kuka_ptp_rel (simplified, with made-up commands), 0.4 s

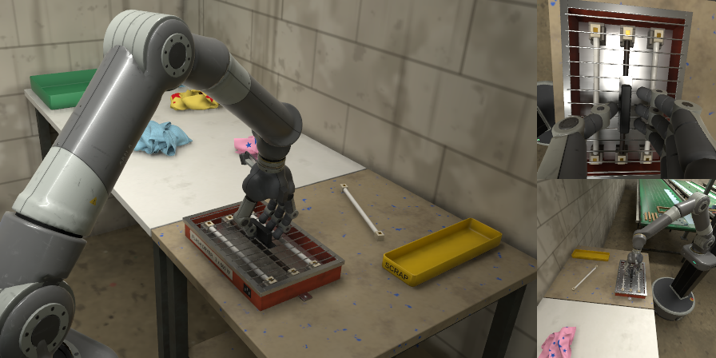R joints 2 38 -3 89 1 55 -3, 700 -4 85, 13 15 -98, 90 -44 5, 28, tips 0 -27 176, 30 25 178, 0 25 178, -30 25 178. Torso joints 714. Base. Camera -274 -529 751, 79 42 -44, 49 -87 5

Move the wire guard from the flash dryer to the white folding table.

PTP_REL {A1 0.00, A2 0.07, A3 0.00, A4 -0.08, A5 -0.01, A6 0.04, A7 -0.01}
GRIP(22.1)
SET_thumb({thumb_x 0.0, thumb_y 5.5, thumb_z -0.1})
SET_index({index_x 0.0, index_y -4.9, index_z -0.2})
SET_middle({middle_x 0.0, middle_y -4.9, middle_z -0.2})
SET_ring({ring_x 0.0, ring_y -4.9, ring_z -0.2})
